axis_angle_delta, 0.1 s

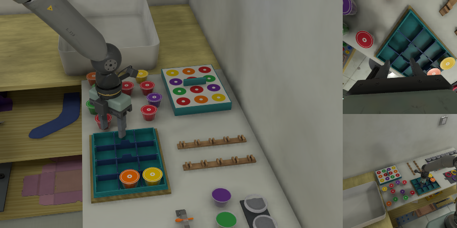R 472 42 83, 0 -1 -100, 71 -71 1, 55. Camera 471 -909 843, 14 79 -60, 99 -17 1

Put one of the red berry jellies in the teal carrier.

position: -1.1 5.3 -0.1; rotation: 0.89 0.45 0.12 0.2
